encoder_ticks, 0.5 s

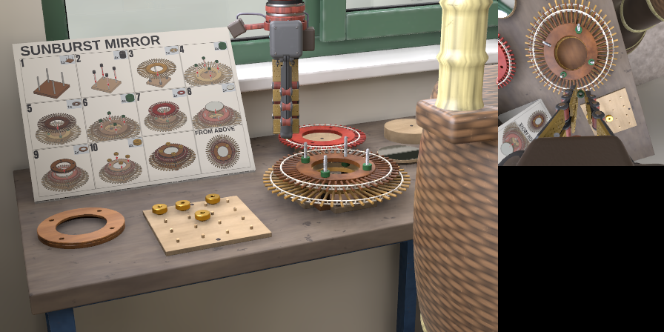R joints -28 14 43 98 1 25 132, 456 229 139, 0 1 -100, -96 27 0, 14. Torso joints 320. Camera -647 569 474, 92 -23 -33, -25 -97 -3
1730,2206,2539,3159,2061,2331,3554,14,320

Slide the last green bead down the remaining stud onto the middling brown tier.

1885,2206,2544,3164,2046,2323,3414,9,320
